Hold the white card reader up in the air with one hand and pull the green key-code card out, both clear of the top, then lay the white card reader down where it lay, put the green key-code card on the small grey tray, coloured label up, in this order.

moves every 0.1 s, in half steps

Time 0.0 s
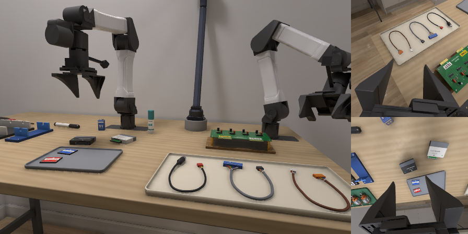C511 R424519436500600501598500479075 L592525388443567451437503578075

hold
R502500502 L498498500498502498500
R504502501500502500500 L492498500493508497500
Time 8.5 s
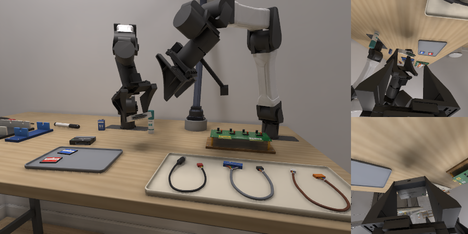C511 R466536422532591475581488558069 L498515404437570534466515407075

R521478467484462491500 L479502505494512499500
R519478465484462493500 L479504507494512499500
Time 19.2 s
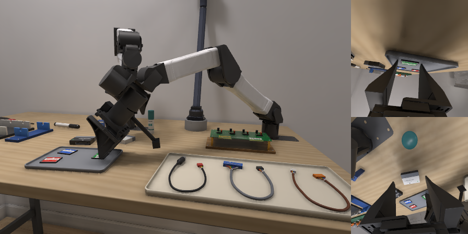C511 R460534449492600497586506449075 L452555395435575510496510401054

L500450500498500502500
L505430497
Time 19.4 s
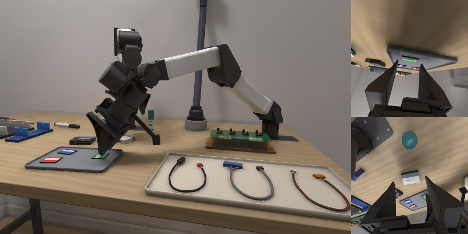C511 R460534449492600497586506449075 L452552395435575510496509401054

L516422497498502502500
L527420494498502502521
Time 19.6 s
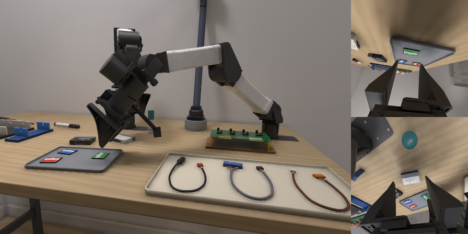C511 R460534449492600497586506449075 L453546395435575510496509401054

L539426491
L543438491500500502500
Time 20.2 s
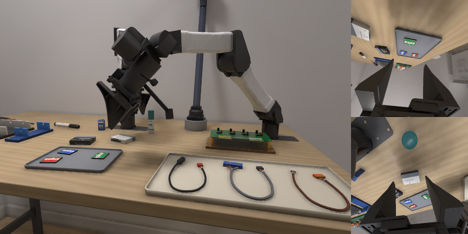C511 R460534449492600497586506449075 L461534393435575510496510401075

L504494501500500500500
hold
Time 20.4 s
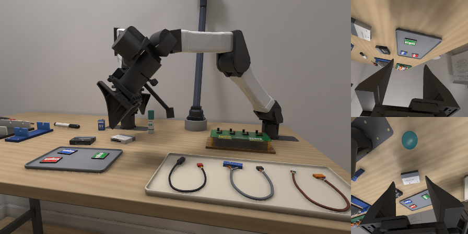C511 R460534449492600497586506449075 L462533394435575510496510401075

hold
hold
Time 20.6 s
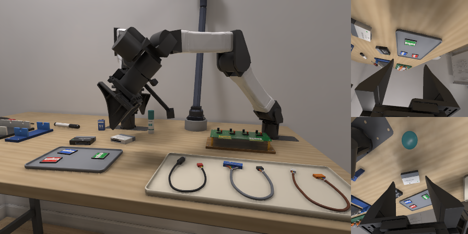C511 R460534449492600497586506449075 L462534394435575510496510401075

L500494498
hold
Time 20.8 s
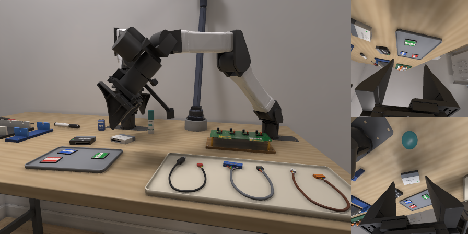C511 R460534449492600497586506449075 L462534394435576511495510401075

hold
hold
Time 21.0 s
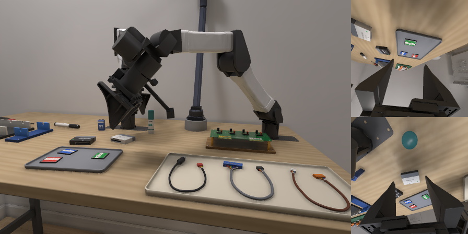C511 R460534449492600497586506449075 L462534394435575510496510401075

hold
hold
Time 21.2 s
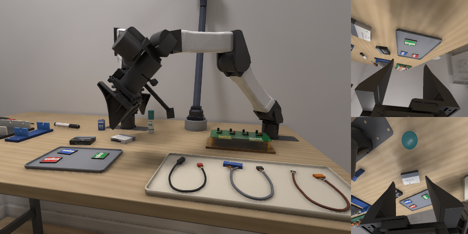C511 R460534449492600497586506449075 L462534394435575510496510401075

done
